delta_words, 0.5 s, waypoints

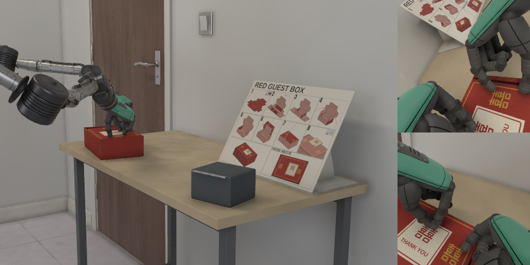R -263 313 1682, -21 91 36, 84 -2 54, 21, tips 15 22 124, 15 72 125, 6 44 74, -10 40 66, -22 39 60. L -265 312 1770, 6 100 -6, -96 7 27, 0, tips 15 -43 123, 23 -49 125, 6 -48 124, -10 -41 61, -22 -40 55. Base. Camera 1146, 0 18 98, 100 -1 0

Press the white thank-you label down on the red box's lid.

R right 1 down 7 near 1 tipnear 1 tipleft 1 open 2t500500500i499504501m501500500r500500500l501500500 L left 8 down 1 near 27 ccw 1t503473487i496513494m499512493r500499496l500499498 B500500499
